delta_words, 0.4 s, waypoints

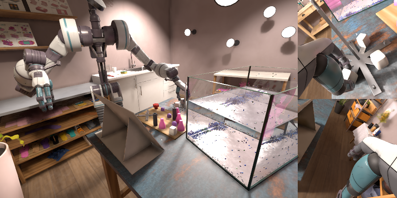R -526 217 643, 0 100 0, 47 0 -88, 119, tips 21 -14 152, 30 130 154, 6 130 155. L 265 426 1105, -1 100 0, -77 0 64, 28, tips 21 -30 153, 31 -79 154, 5 -78 154. Camera 470, -2 34 94, 100 7 0

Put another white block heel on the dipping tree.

R left 4 down 6 away 1 tipaway 0t500500500i500500500 L left 1 down 23 tipaway 0 close 21t506449479i498531486m501519493
